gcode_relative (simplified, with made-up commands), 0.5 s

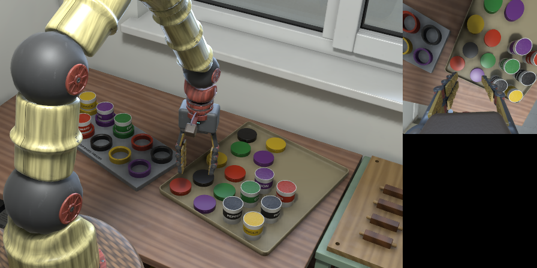R 523 126 122, -1 1 -100, 55 -83 -2, 63. Base. Camera -318 -705 1117, 57 56 -60, 71 -70 2

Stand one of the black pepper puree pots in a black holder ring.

G91 G1 X10.7 Y-93.3 Z-19.0 A0.2 B-0.2 C5.5 S62.9
